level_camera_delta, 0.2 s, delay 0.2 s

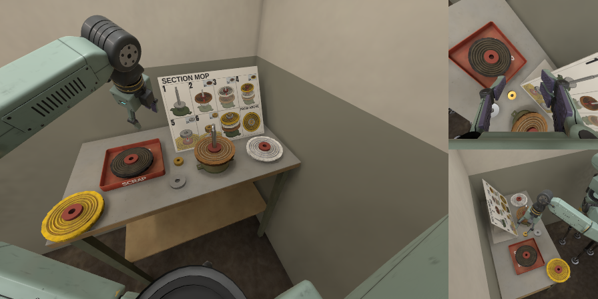R -255 282 462, -22 87 45, 39 -34 86, 66. Camera 1315, 0 68 73, 100 0 0

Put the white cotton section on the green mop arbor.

R599476518534505498500
